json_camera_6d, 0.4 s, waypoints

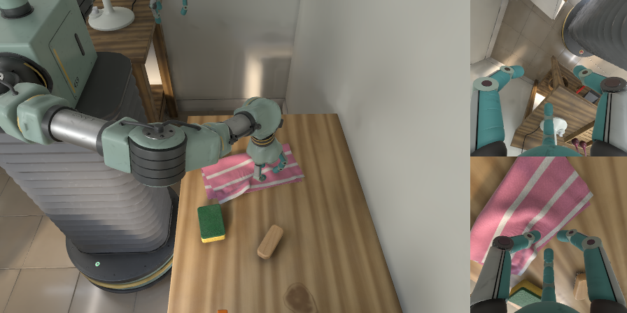R 92 39 924, 14 57 81, 50 67 -55, 31, tips 0 -24 147, 21 12 147, -20 12 147. L -226 -480 1051, 0 63 77, -40 71 -58, 89, tips 0 53 147, 45 -26 147, -46 -27 147. Camera 1602, 0 -63 -77
{"right": {"position": [0.092, 0.039, 0.924], "rotation": [0.856, -0.483, 0.186, 0.497, 0.667, -0.555], "gripper": 0.031, "thumb": [0.000, -0.024, 0.147], "index": [0.021, 0.012, 0.147], "middle": [-0.020, 0.012, 0.147]}, "left": {"position": [-0.226, -0.480, 1.051], "rotation": [0.917, 0.305, -0.256, -0.398, 0.710, -0.581], "gripper": 0.089, "thumb": [0.000, 0.053, 0.147], "index": [0.045, -0.026, 0.147], "middle": [-0.046, -0.027, 0.147]}}

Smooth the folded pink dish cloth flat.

{"right": {"position": [0.213, 0.003, 0.958], "rotation": [0.648, -0.730, 0.217, 0.686, 0.436, -0.582], "gripper": 0.032, "thumb": [0.000, -0.024, 0.147], "index": [0.020, 0.012, 0.147], "middle": [-0.021, 0.012, 0.146]}, "left": {"position": [-0.226, -0.480, 1.051], "rotation": [0.917, 0.305, -0.255, -0.398, 0.711, -0.580], "gripper": 0.090, "thumb": [0.000, 0.053, 0.147], "index": [0.045, -0.027, 0.147], "middle": [-0.046, -0.026, 0.147]}}
